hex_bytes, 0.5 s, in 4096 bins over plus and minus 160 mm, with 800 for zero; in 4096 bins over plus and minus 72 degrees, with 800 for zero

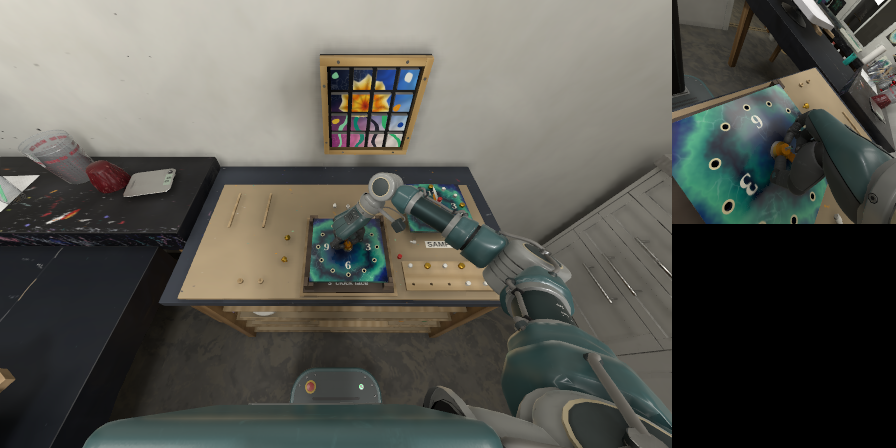R 33 593 350, -1 100 0, -92 -1 -38, 12, tips 19 28 107, 18 64 108, 6 45 64, -10 42 57, -22 41 52. Base. Head 0 54. Camera 1453, 0 81 59, 100 0 0

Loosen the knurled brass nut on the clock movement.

80680D8077F77FC686FFF800800800800800800800800800800800800800800800800800800800800
